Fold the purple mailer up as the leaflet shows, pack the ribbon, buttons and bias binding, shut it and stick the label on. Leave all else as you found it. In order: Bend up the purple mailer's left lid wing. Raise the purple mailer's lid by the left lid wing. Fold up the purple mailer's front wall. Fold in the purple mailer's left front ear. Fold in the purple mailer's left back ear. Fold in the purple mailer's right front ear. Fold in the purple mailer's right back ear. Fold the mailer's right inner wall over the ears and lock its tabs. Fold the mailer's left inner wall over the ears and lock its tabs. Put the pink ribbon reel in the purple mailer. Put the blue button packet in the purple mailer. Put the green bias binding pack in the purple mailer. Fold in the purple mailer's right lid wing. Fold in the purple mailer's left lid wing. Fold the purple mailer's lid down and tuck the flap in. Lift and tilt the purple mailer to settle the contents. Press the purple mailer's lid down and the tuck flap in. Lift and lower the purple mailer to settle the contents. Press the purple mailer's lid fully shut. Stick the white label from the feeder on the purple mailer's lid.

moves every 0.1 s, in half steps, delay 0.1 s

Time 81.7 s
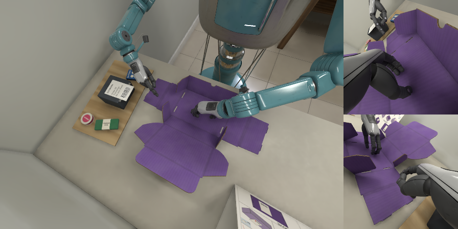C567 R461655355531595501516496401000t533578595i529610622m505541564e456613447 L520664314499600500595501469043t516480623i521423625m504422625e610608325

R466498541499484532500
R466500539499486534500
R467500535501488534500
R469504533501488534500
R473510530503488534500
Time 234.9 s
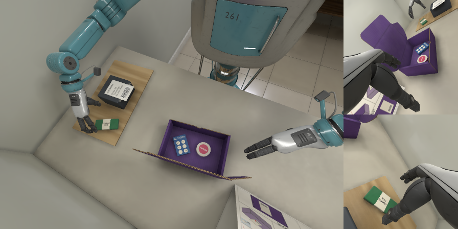C567 R409640308500600497501497400096t515490624i521603625m504604625e432597400 L559629273483598495594518529096t515512623i521394624m504394626e657584307

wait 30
Rt500501500i500499500m500499500
Rt500508501i500492501m500494500
Rt500514500i500487500m500488500
Rt500513500i500488500m500488500
Rt500510500i500490500m500488500
Rt500503500i500498500m500497500
Rt500508500i500494500m500496500
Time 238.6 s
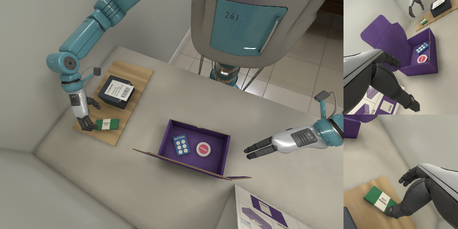C567 R409640308500600497501497400067t515506624i521588626m504589625e432597400 L559629273483598495594518529096t515512623i521394624m504394626e657584307

Rt500501500i500501500m501500500
Rt500505500i500498500m500498500
R500518498t500498500i500501500m500498500
R500546496502500500500i500499500
R502568496
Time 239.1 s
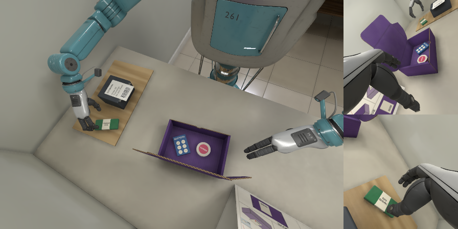C567 R409645308500600498501498400063t515509624i521586626m504587625e433599399 L559629273483598495594518529096t515512623i521394624m504394626e657584307

R502572496
R502560496
R500542498
R500532500
R502528500
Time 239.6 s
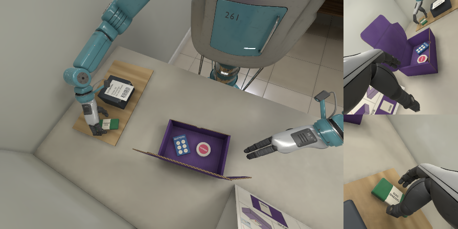C567 R410659307500600498501498400064t515508624i521586626m504587625e437604396 L559629273483598495594518529096t515512623i521394624m504394626e657584307

R500520500
R500510500
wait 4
Rt500501500
Rt500505500i500496500m500495500
hold
